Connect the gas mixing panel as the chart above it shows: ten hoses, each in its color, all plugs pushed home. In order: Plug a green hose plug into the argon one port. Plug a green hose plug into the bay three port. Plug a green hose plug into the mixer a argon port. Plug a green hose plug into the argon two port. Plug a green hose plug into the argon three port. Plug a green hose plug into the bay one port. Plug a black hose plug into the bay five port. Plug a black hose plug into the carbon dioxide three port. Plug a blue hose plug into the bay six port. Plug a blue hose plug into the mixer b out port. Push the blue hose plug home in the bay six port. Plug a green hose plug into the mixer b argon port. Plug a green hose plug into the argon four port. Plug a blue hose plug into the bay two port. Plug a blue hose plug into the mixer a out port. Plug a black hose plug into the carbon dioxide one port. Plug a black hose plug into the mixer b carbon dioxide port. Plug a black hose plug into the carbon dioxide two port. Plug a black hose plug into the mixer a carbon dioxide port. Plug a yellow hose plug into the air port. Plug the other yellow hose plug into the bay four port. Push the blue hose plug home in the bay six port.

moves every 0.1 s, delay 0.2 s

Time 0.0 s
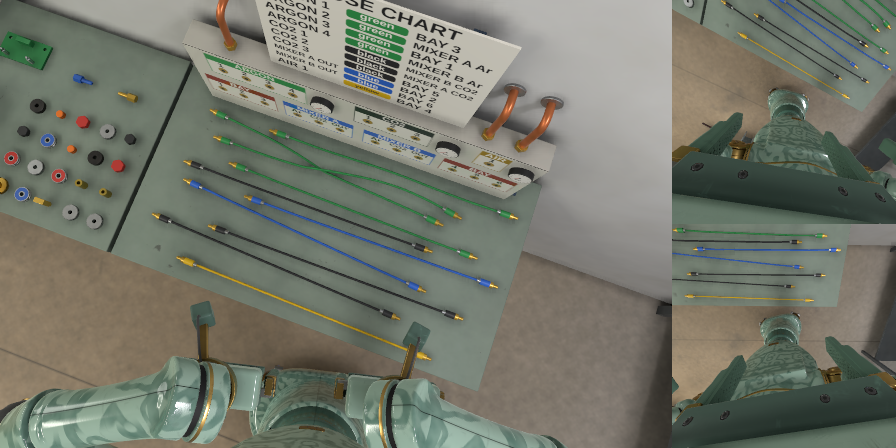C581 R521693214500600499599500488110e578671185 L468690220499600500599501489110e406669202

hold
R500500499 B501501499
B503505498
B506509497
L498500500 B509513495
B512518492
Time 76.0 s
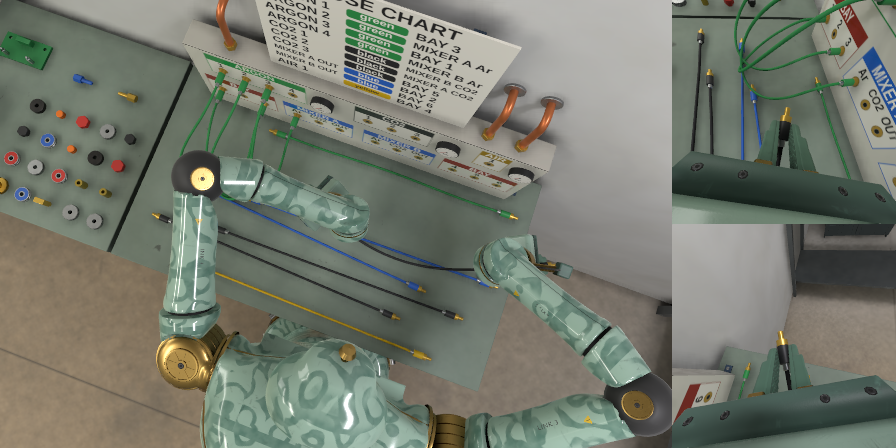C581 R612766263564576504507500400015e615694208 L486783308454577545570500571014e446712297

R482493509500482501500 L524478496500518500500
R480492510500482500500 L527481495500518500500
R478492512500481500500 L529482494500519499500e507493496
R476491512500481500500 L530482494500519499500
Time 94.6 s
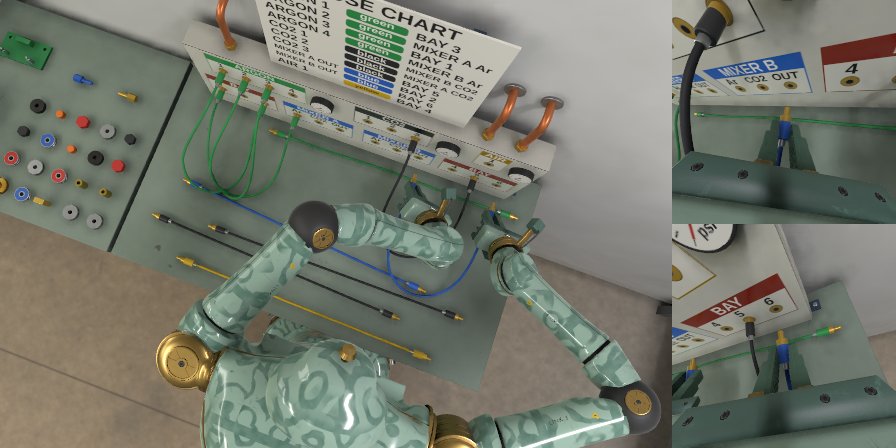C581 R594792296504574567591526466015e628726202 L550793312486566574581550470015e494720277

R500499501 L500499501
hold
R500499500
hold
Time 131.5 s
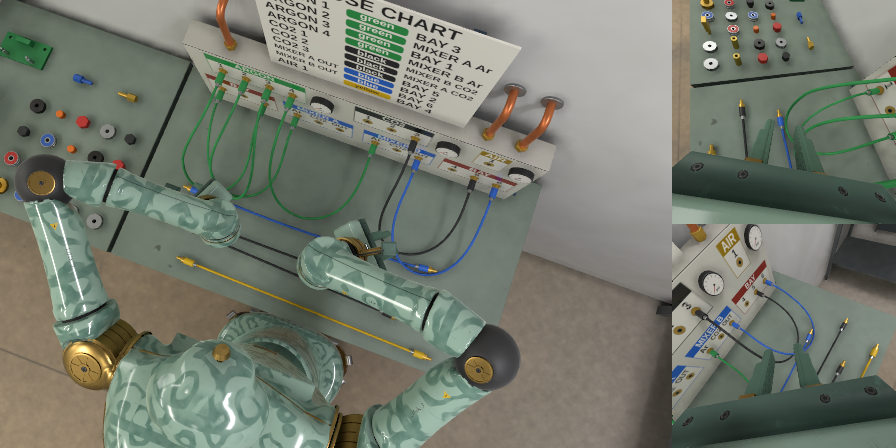C581 R531752273560577524537500407028e557688225 L424778306454577545570500571027e383707294

hold
hold
hold
hold
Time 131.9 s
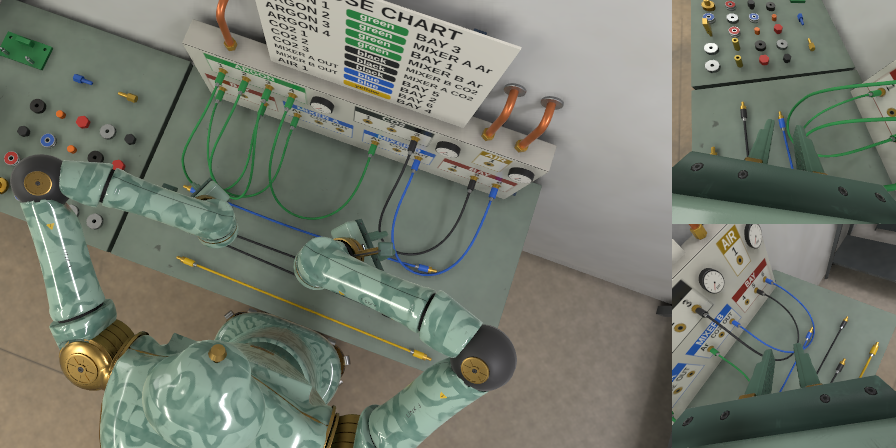C581 R530752273560577524537500407028e556688225 L423778306454576545570500571027e382707294

hold
R480500507 L496515501501496499500
R460500514 L492531502503493498500
R455501516 L489538504503492497500
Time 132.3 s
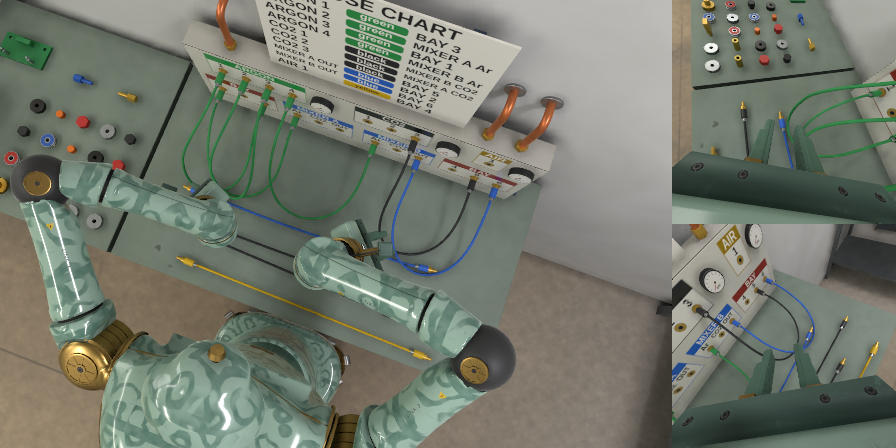C581 R530752273560577524537500407028e556688225 L423778306454576545570500571027e382707294

R462500513 L490537503503493497500
R477500507 L492535502502496498500
R490500502 L494532501
L496522501
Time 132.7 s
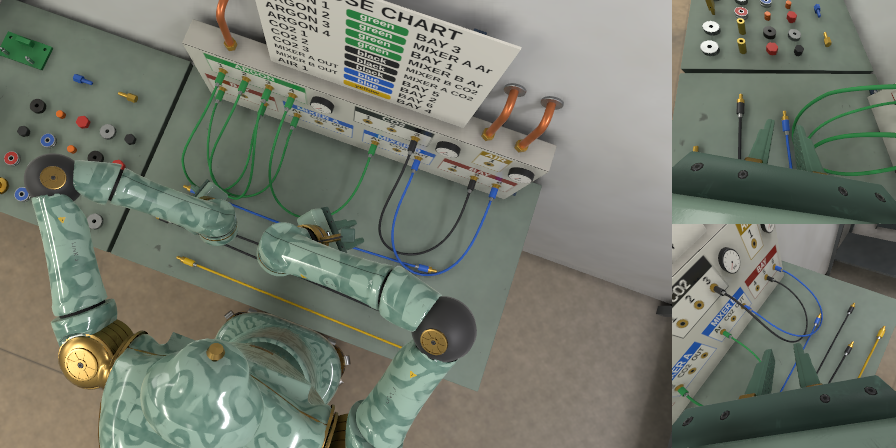C581 R513752280560576523537499407028e541688236 L419793307452576543562494579027e382717297

L499510500500500500500
L500503499
hold
R500499500
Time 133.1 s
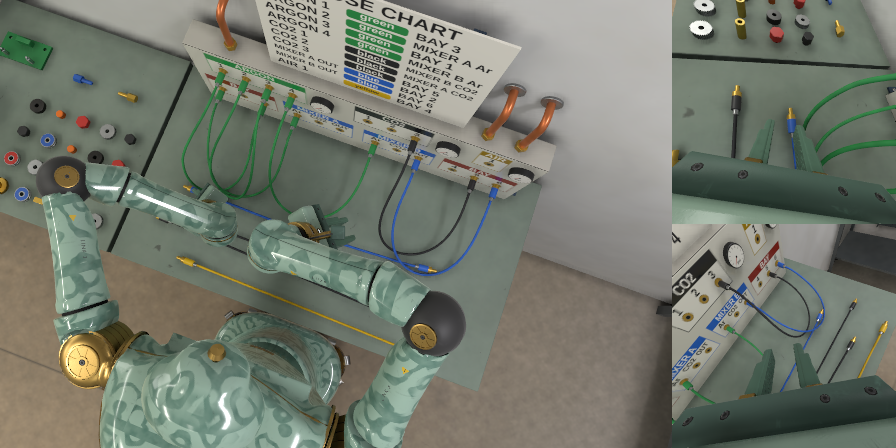C581 R510752280560577524537500407028e539688237 L418803308452576543561494579027e382724298

hold
hold
hold
L498509501
L497518502e500516501
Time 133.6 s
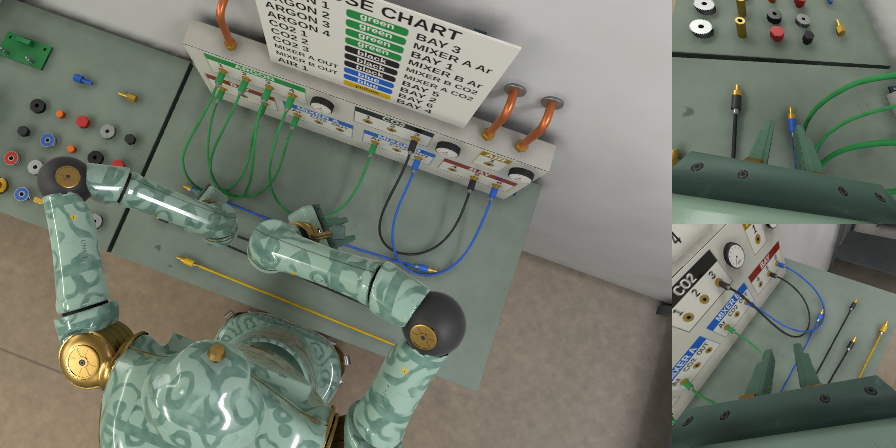C581 R510752280560577524537500407028e539688237 L418803308452576543561494579027e382724298

L501515506
L504508509
L504504510
L502504510
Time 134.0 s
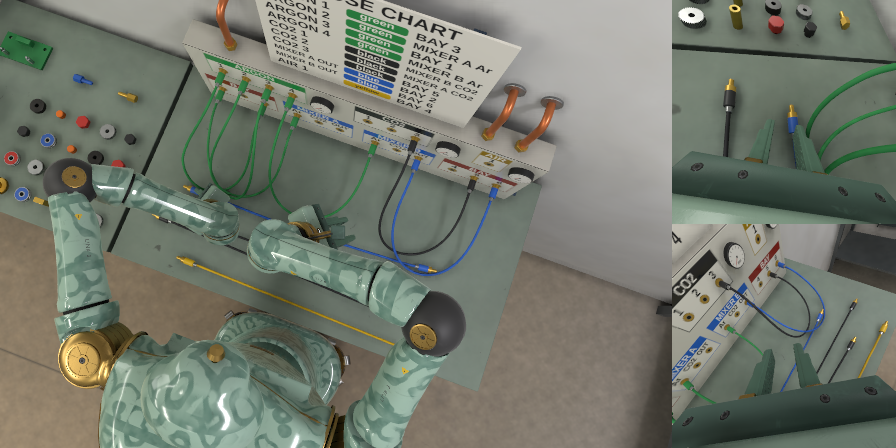C581 R510752280560577524537500407028e539688237 L418809310452576543561494579027e383728299

L499507508
L496508505501501500500
L496506503
L497504502
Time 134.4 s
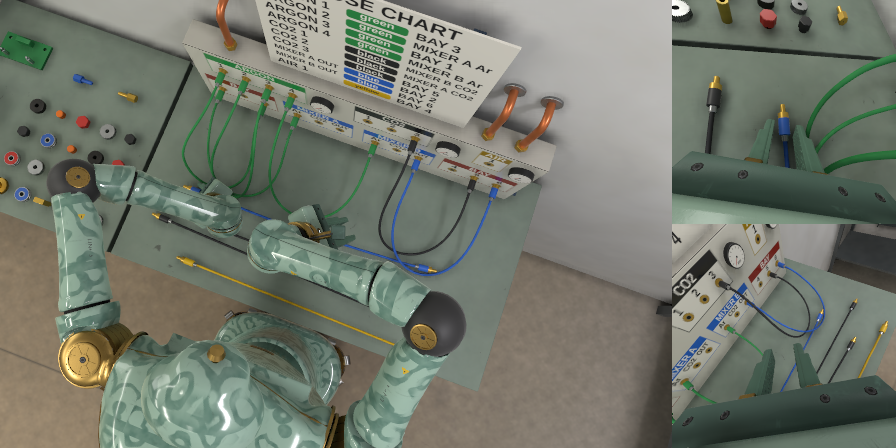C581 R510752280560577524537500407028e539688237 L418812314452576543561494579027e383730299

hold
L499500500
L500500500500500500472
hold
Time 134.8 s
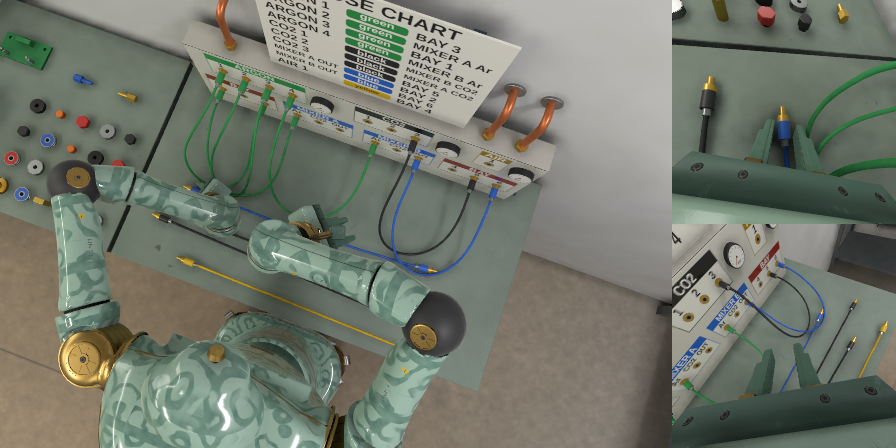C581 R510752280560577524537500407028e539688237 L417813315452576544561493579027e382731299

hold
hold
hold
hold
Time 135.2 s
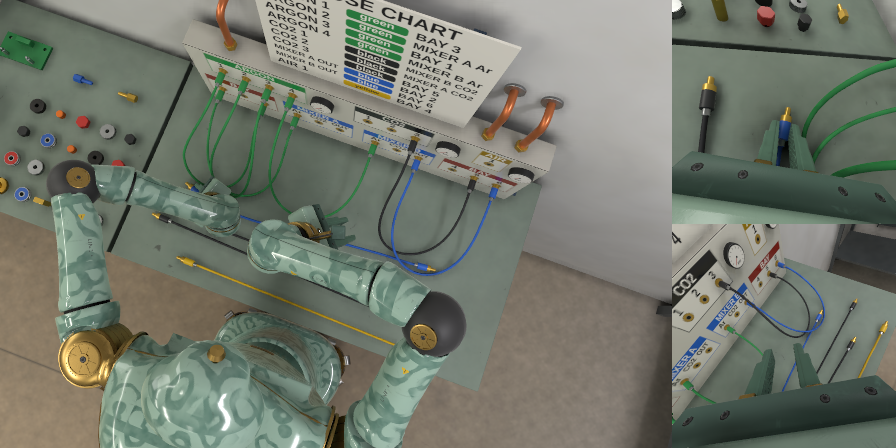C581 R510752280560577524537500407028e539688237 L417813315452576544561493579015e382731299

R500500500 L494488491
R500502500500502500500 L488476484500499499500
R499508499500506500500 L483468488499497500500
R499514499500510500500 L481464496499495501500
R499520500500513500500 L479461503499494501500
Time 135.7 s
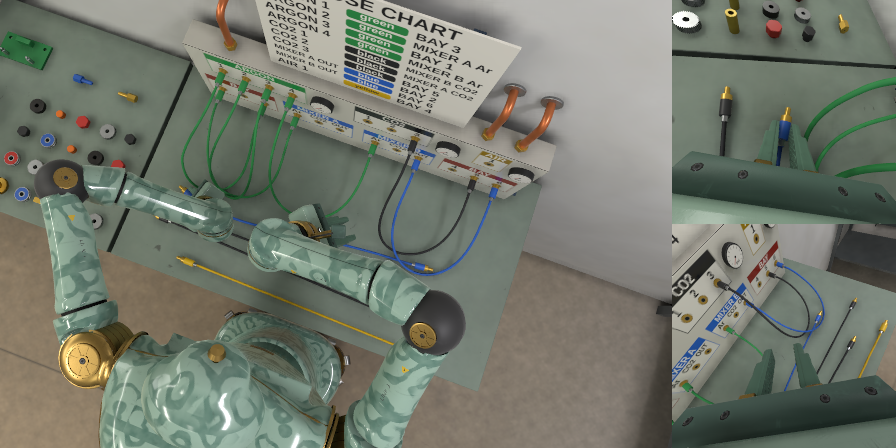C581 R511753280560577522535500406028e539688237 L414807311452577543561493579015e379728298

R499523500500516500500e490520517 L478458506498493501500
R498524500500517500500e492523517 L478456507498493501500
R498524500501517500500 L478456507499493501500
R499524500501517500500 L478457508499493501500
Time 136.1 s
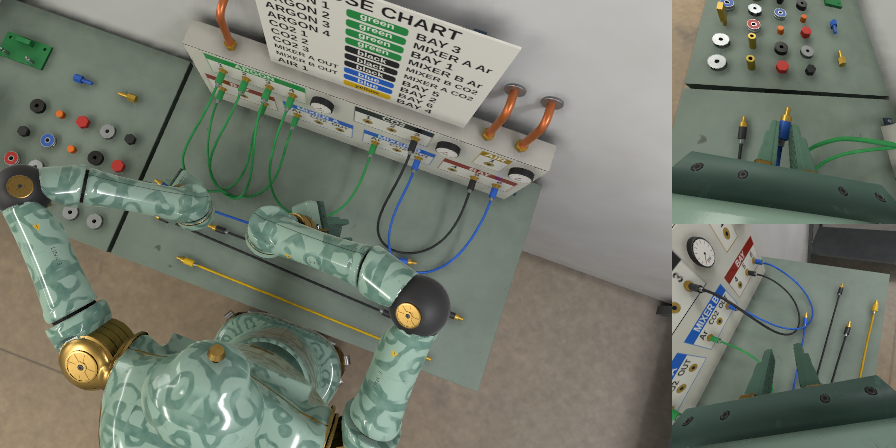C581 R510762281564577508514499401028e535694243 L404789313448577537553495585015e368716292

R498524499500516500500 L478457508499493502500
R498524500500516500500 L478457508499493502500
R498524500500516500500 L479458507498493501500
R498526500500514501500 L481462506498493501500e491485485
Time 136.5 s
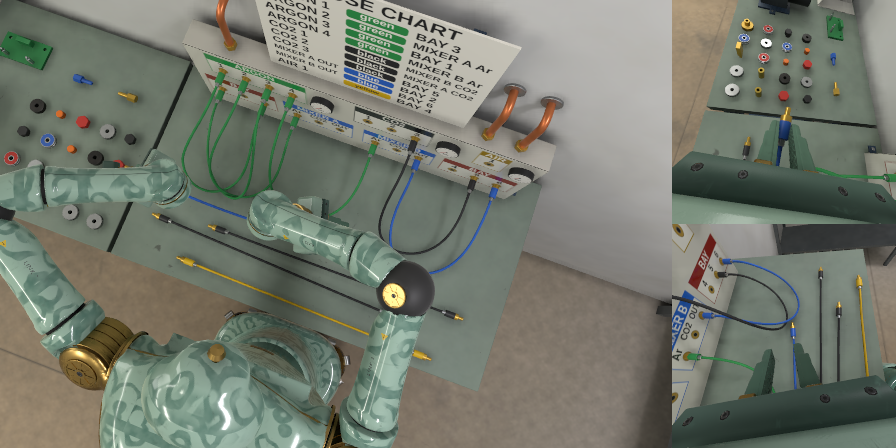C581 R509773281564576492488500401028e531704249 L394770316444577530544497590015e359706284

R498529500500512501500 L484468506499495501500
R499533500501508500500 L489478504500496501500
R499536499501504500500 L494488502
R500537499 L498494501
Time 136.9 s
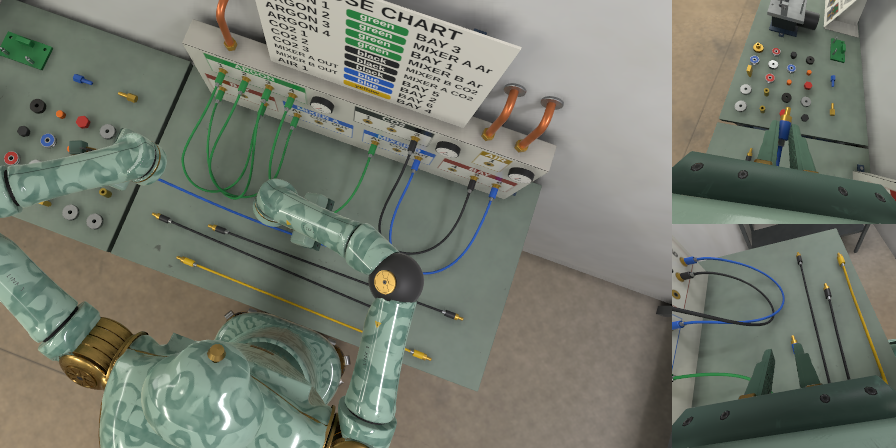C581 R508786281561577478467500406028e529714254 L386755319441577523536500593015e354699277

R500534500
R500524499500500500500
R500511499
R499503499
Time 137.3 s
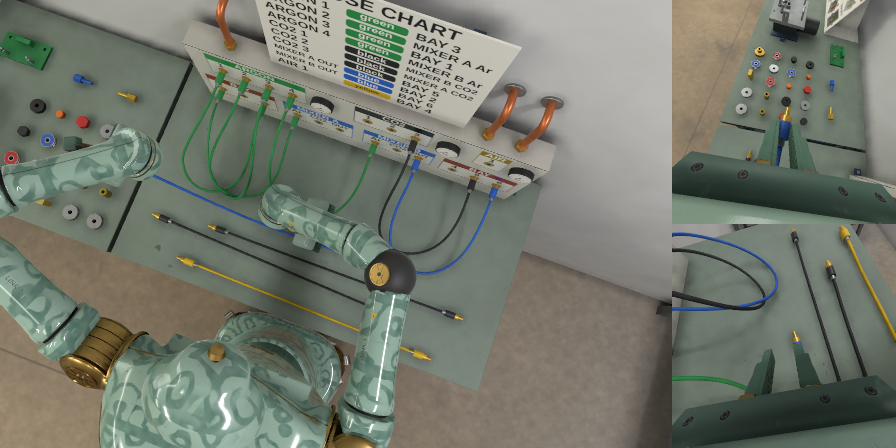C581 R508801281560576477465500406028e528726256 L386753320440577523535500594015e354698275

L500499499
R500500500
hold
hold
hold
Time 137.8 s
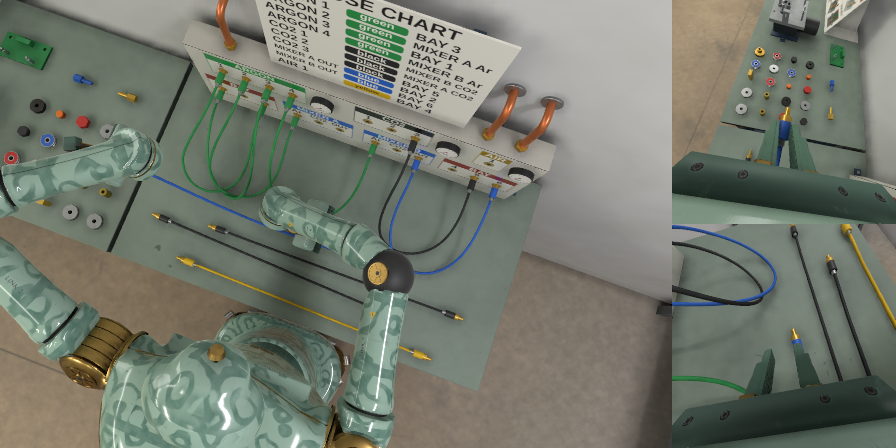C581 R508803281560576477465500406028e527728256 L386753320440577523535500594015e354698275

R502505491500498500500e509506498
R504512484501496501500
R504515485501496501500
R503514490
R501513494
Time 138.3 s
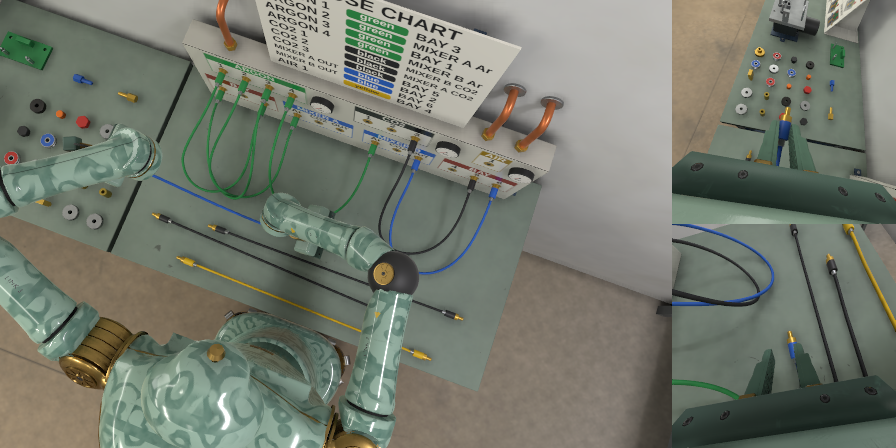C581 R509806278561577480468500405028e531731256 L385753320440577523535500594015e354698275

R500511498
R500508500
R500504500
R500501499
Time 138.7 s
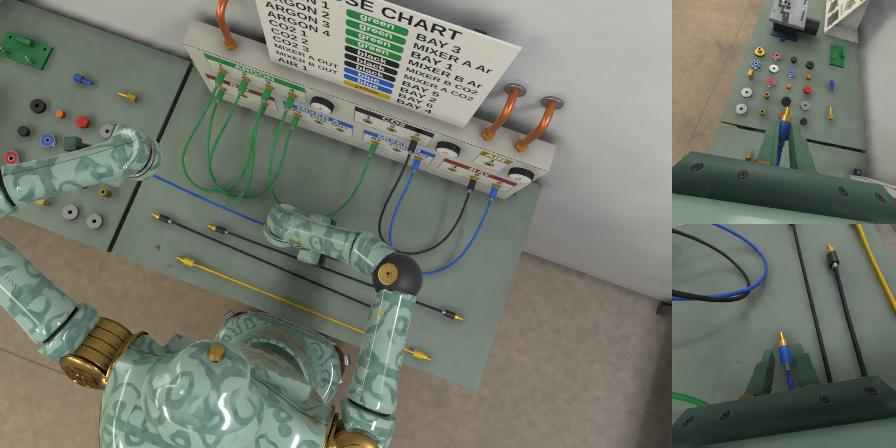C581 R510812275561577481469500405028e532735255 L386753320440577523535500594015e354698275

R500500499500499500500
R500500499500499500473
hold
hold
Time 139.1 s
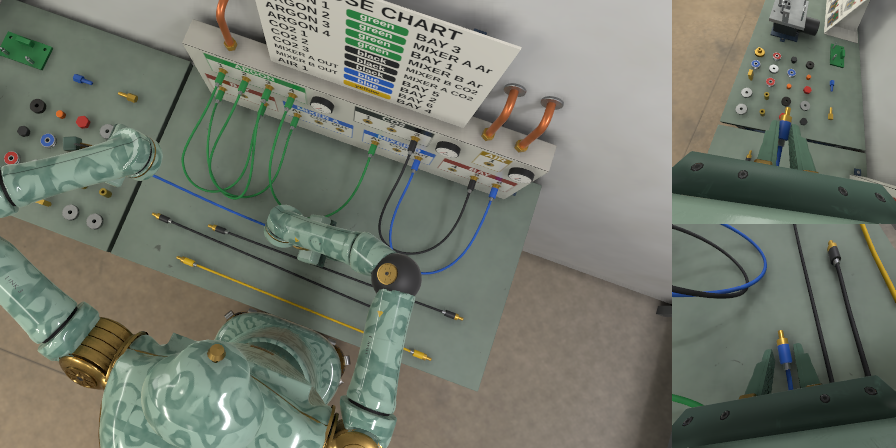C581 R510813275561577481470500405027e532735255 L386753320440577523535500594015e354697275

hold
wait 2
R500486501 L501506499500501500500
R499472502500498500500 L503511500500503500500
R500466502500493500500 L504508502500508500500
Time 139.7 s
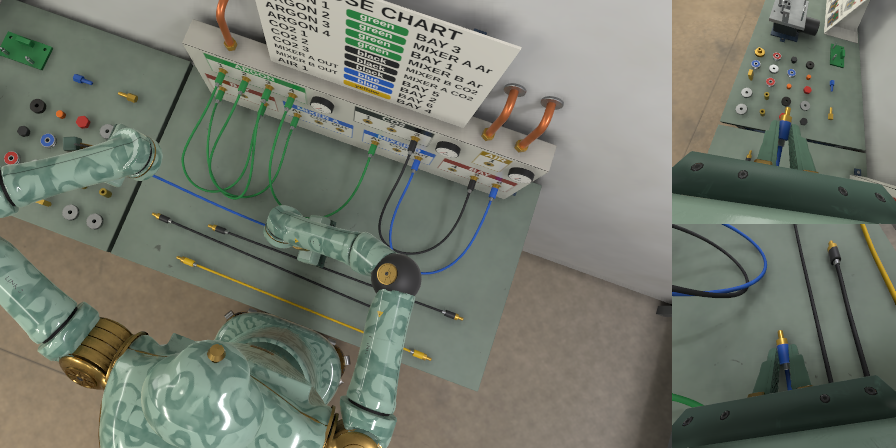C581 R510813275561577481470500405015e532735255 L386753320440577523535500594015e354698275

R503464503500488499500 L505503503500513500500
R505462504499485499500 L505501504500517500500
R505462504499484500500e509469491 L506500504500518500500
R504464505500484500500 L508499504500518500500e489509496
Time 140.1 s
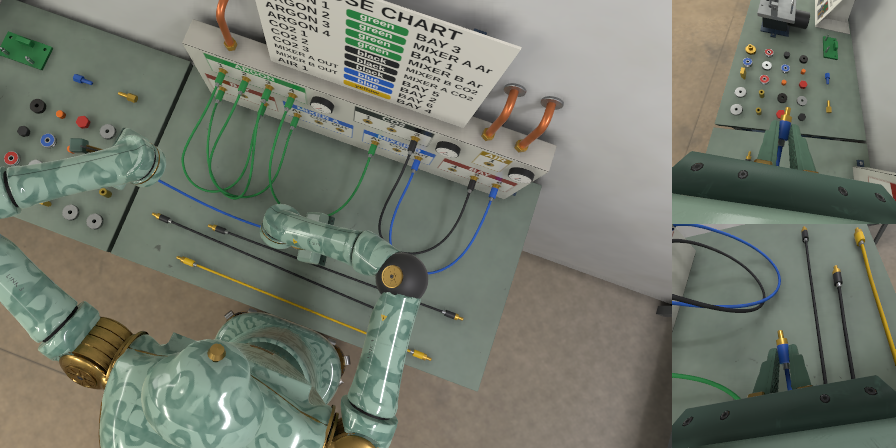C581 R510799276563577488480501402015e533723254 L387756321443576530546500589015e353700276

R504467506501484500500 L510498504500518501500e490512498
R502470507501484500500 L512499502500518502500e496506499
R500473507502484501500 L516499501499518504500e502500502
R497478508503484502500 L520498499499517506500
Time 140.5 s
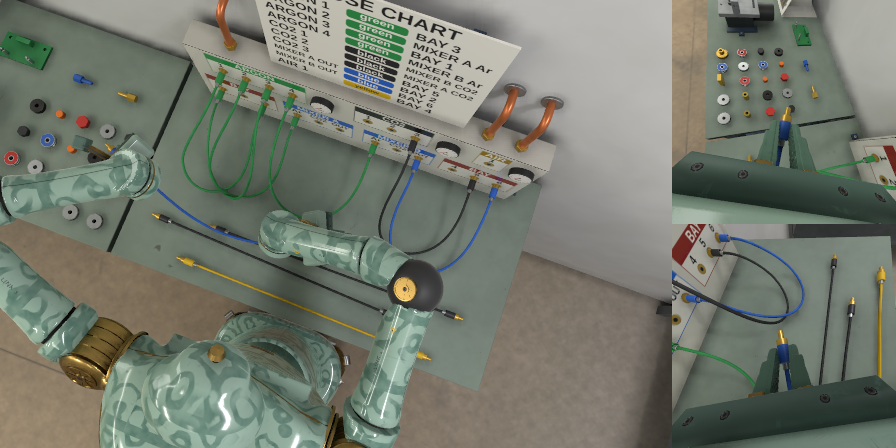C581 R512784279563577504505501400015e537710250 L391756323452576544568501573015e349703275

R495482509504484503500 L524497498499516507500
R494484510505484503500 L526497498498516507500
R493486510505484504500 L527497497498516508500
R492486510504484504500 L527497497498516508500
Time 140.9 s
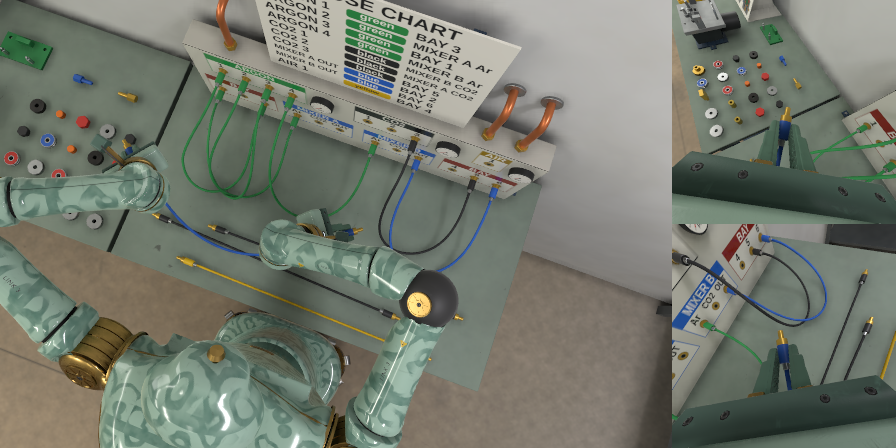C581 R511773282558578523530506405015e541702245 L399756323459573554585509552015e352701277

R492486510505484504500 L528497497499516508500
R492487509505483504500 L528497497499517508500
R492486509505483503500 L528497496498517508500
R492486509505484503500 L528497496498516509500
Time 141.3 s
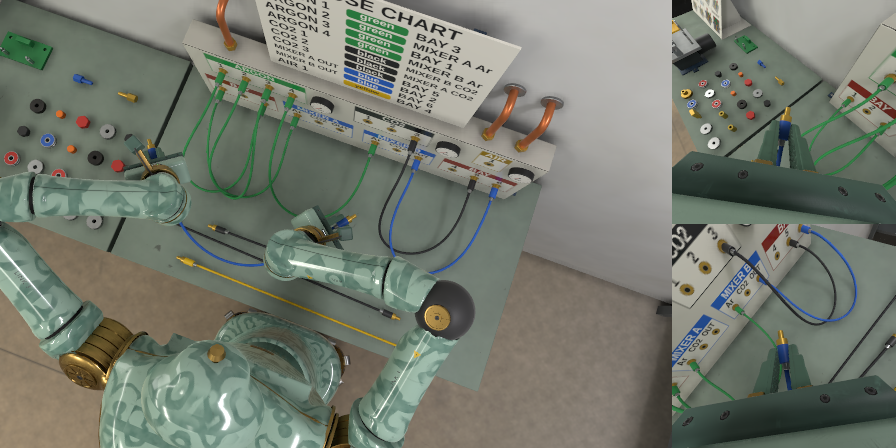C581 R508767287545579541552514416015e547700241 L412755322464570562593521530015e362696280

R491486509504484504500 L528497497498516509500
R491486509504483504500 L528497497498516508500
R492486509505484504500 L528497496499516508500
R492486509505484504500 L528498497499516508500
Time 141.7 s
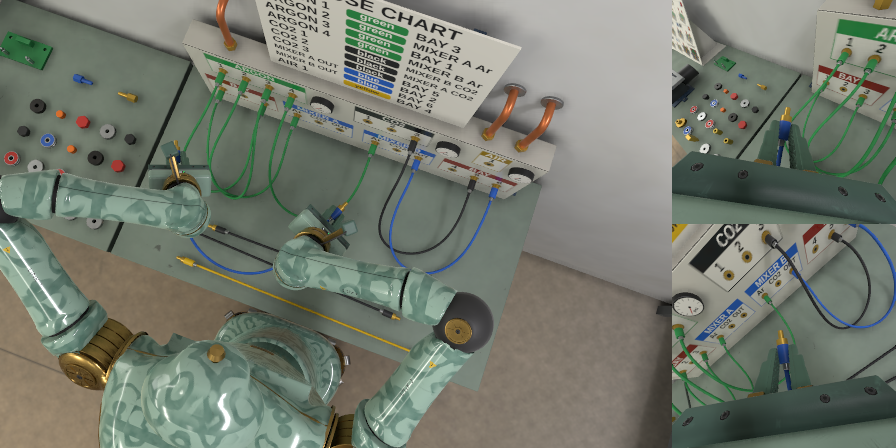C581 R504762291529578556570523433015e554700236 L424754320471567568594535505015e372691282

R492488509505484504500 L527500498498515508500
R495495511505486505500 L526505502499514508500
R499502515504489505500 L524511507500511509500
R504512519503492505500 L522520513501508509500
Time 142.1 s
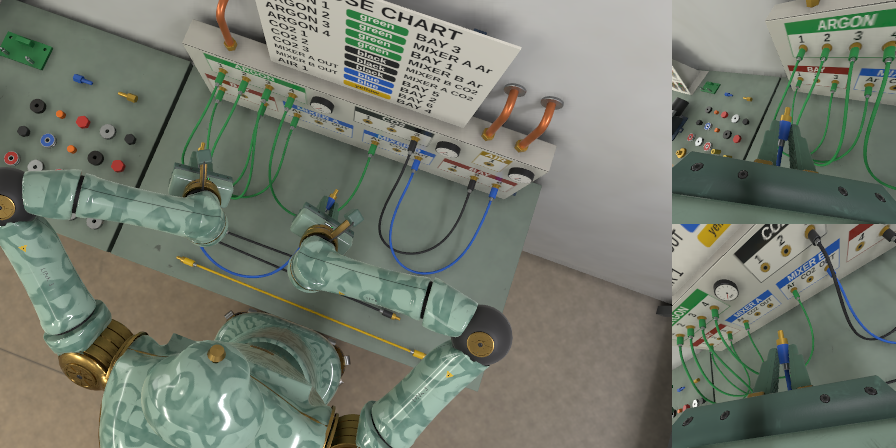C581 R501756296509574566583531454015e561703232 L437754319479566573587546483015e381688284

R507520522503495505500 L520527518501505508500
R510528524503497505500 L517533523502503508500
R512533527503499506500 L514537527503502508500
R510535527503500505500 L509538528503501507500
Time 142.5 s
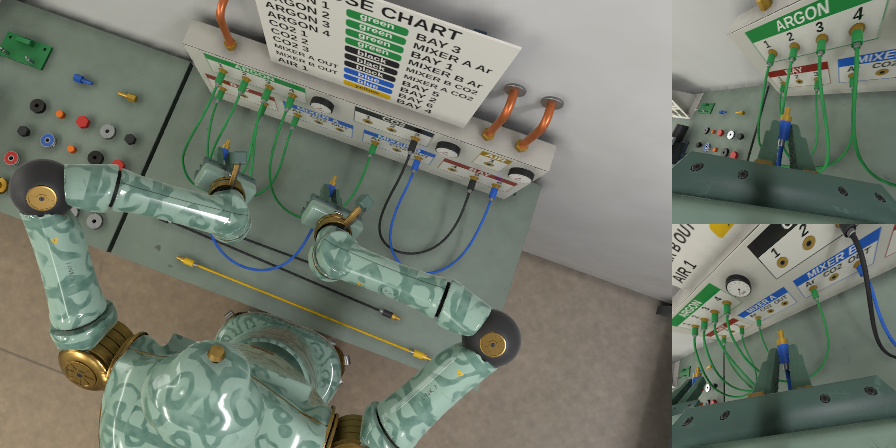C581 R502761304495571570586540467015e567712230 L447762324480563575577558472015e395691288

R505536527502500504500 L502537529503500506500
R497536527501500504500 L492534529502500505500
R492535527501501503500 L485530529502500503500
R489533526e491516510 L483528529501500502500e492526510
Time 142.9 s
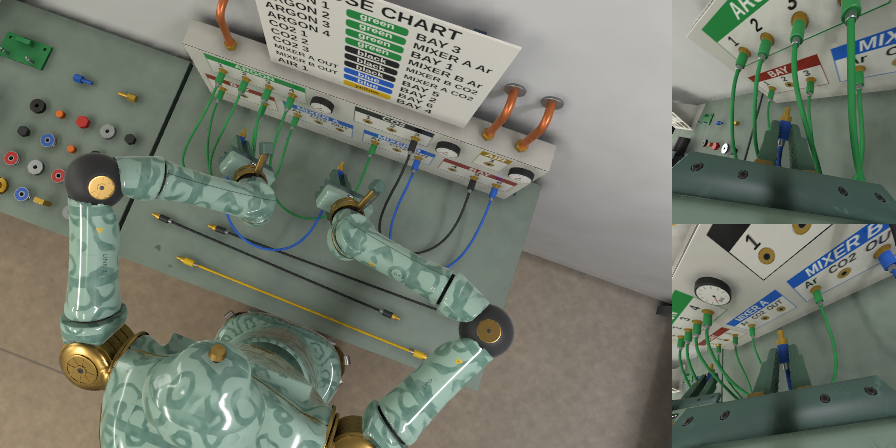C581 R506776316489568573583547469015e568726233 L451779337474557578569567474014e408702293

R489528525501500501500e481524516 L485525528
R492519523 L491518524
R497511519 L496511519501500500500
R500504511 L499505511
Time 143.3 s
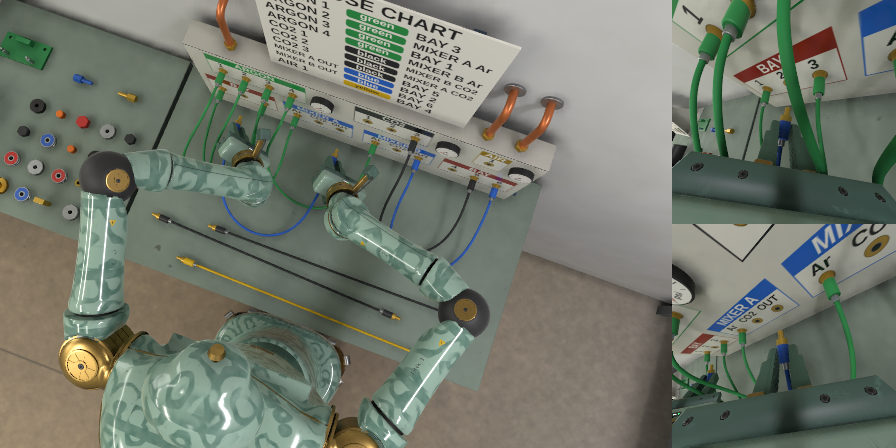C581 R502790328487567573581550470015e561737240 L446792349472555579566570475014e407713297

R500501505 L500501505
hold
hold
hold
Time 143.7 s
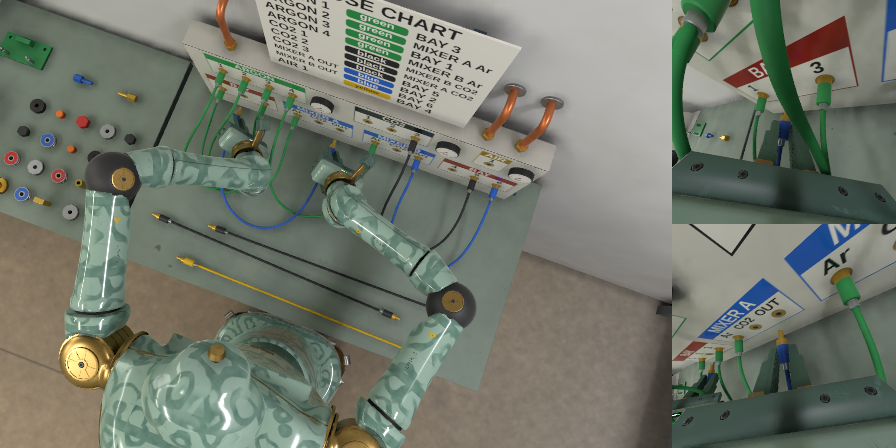C581 R501793334486566574581550470015e557740243 L445795355472554579566571475014e407717298

hold
hold
R502500503 L500498505
R505500507 L501496510501499500500
R505500509 L503497511
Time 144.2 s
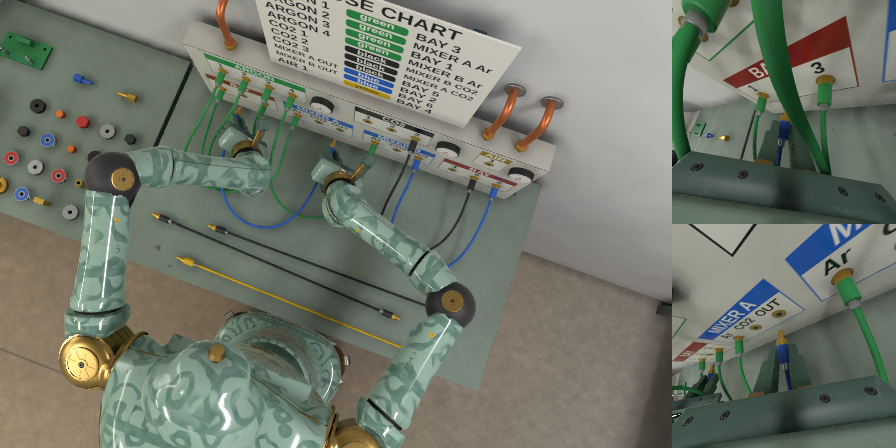C581 R501793334487566574581550470015e557740243 L445795355472554579566571475014e406717298

R504500509499499500500 L503498510
R503500508 L503498509
R503499507 L503498507
R503499506 L503499506
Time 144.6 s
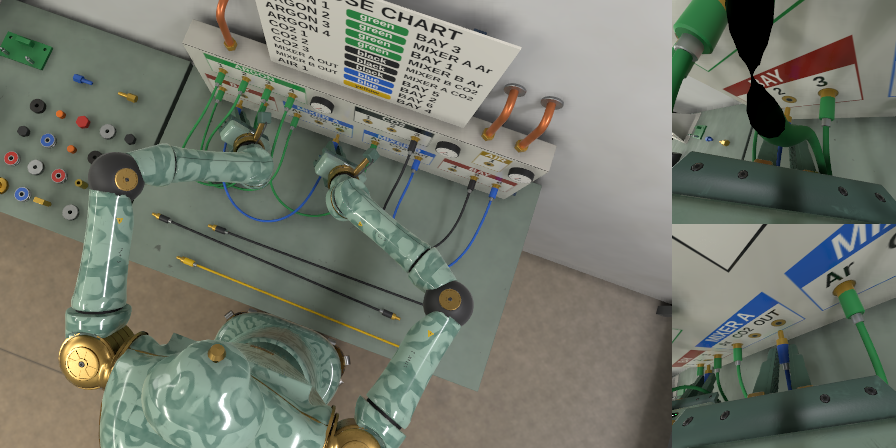C581 R503794338486567573581550470015e556741244 L446794360471553580566571476014e408718298

R502499506 L503499506
R502500506 L502499506
R502500505 L502499507
R502500505
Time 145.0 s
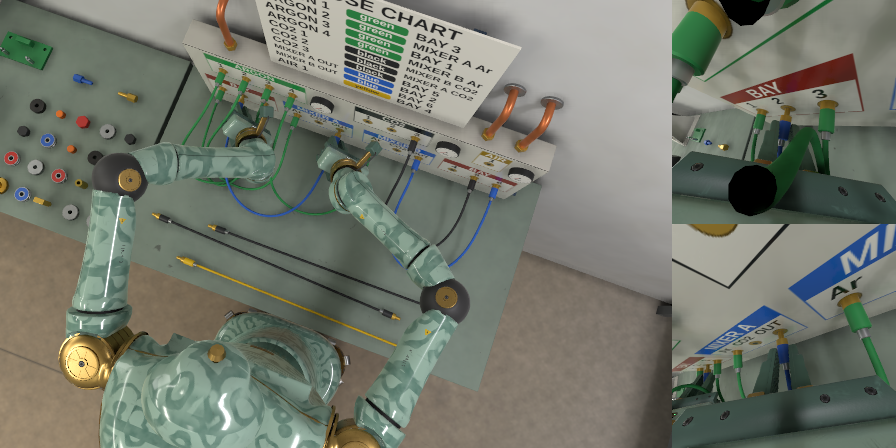C581 R504793341486567573581550470015e555741245 L448794362472553580566571476014e409720299

hold
hold
hold
R502500505 L501499506
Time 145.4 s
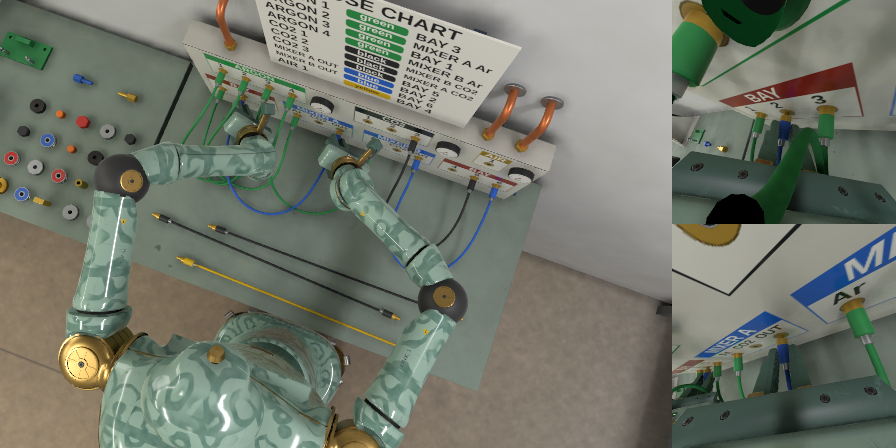C581 R505793342486567572581550470015e554741245 L448794364472553580566571476014e409720299

R504500509 L503499511
R505500513501501500500 L504499514
R506500516 L505499516
R506500515 L504500516
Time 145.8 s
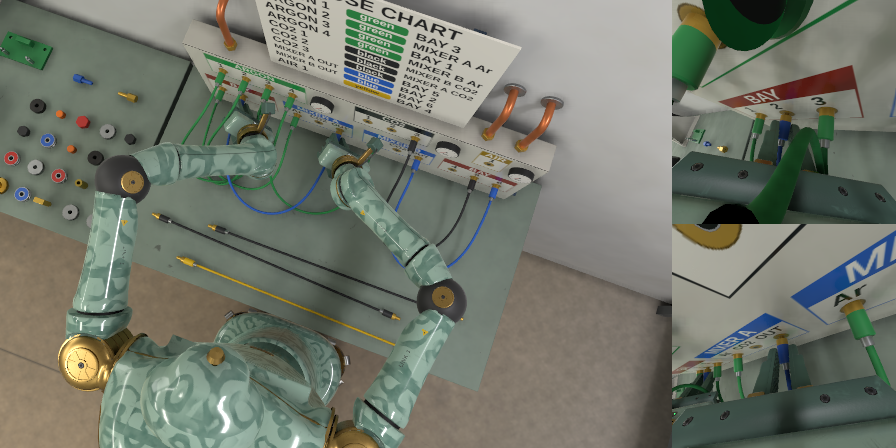C581 R505793342485568572581550470015e553741246 L448794364471554579567571476014e410721299

R505500510 L503499511
R502500504 L501499506
R500500499 L499499500
R500500498 L498499499
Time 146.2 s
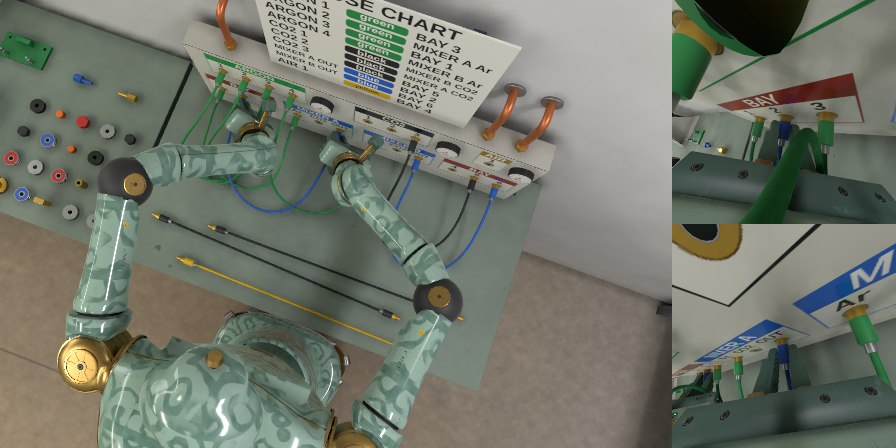C581 R505793344485568572581550469015e552741246 L449794365471554579567571476014e411722298

R500499498 L499499499
hold
hold
R500499498500500500513 L500499500500499500513
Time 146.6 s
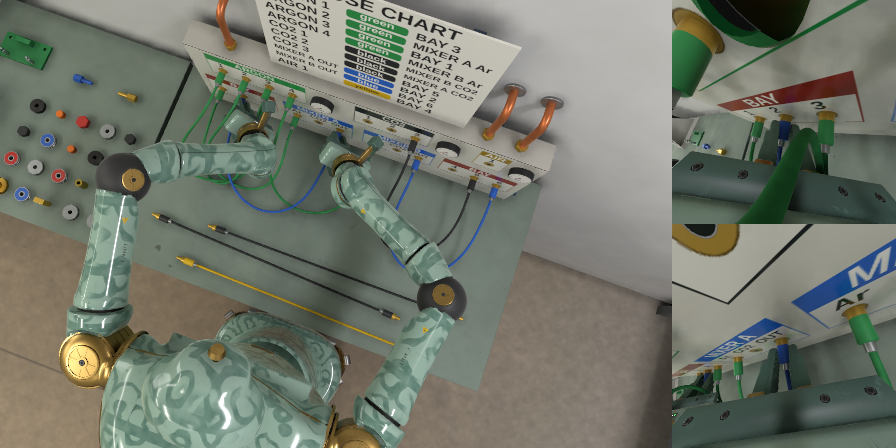C581 R505794344486567573581550470015e553741246 L449794365472553580566571476014e410720299

hold
hold
R501500500
R500497493 L499497492
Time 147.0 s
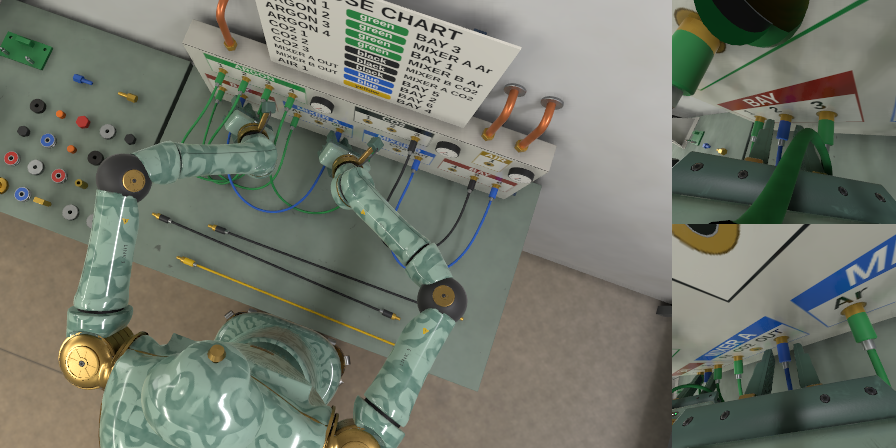C581 R505793343486567573581550470028e554741245 L449794365472553580567571477027e410721299

R498492480 L499493479
R495486469 L499489468e494483497
R494485462 L498487461
R494486460499501499500 L497488457499499499500
